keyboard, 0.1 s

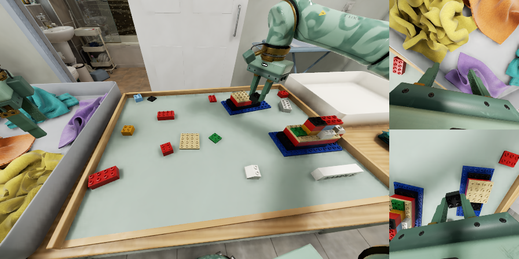R 221 247 406, -1 100 -1, -56 0 83, 30. L -410 236 246, 0 100 0, -62 0 78, 69. Base. Head -14 46. Camera 352, 0 72 69, 100 0 0

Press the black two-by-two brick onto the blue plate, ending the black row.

R> d15 w19 e3 x10
